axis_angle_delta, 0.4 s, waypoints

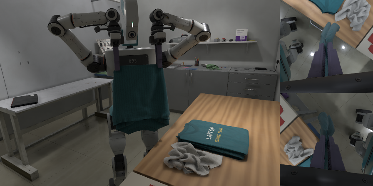R 330 -112 422, 14 0 -99, -99 0 -14, 7. L 329 117 420, 15 1 -99, 99 0 15, 7. Base. Camera 1264 -178 554, -94 18 -28, 20 98 -4

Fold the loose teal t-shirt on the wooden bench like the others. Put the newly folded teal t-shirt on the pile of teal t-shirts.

right position: 0.0 0.1 0.0; rotation: 0.24 -0.86 0.45 0.1; gripper: 0.7
left position: 0.0 0.0 0.0; rotation: 0.24 0.16 0.96 0.1; gripper: 0.4
base: 4.2 0.6 14.5
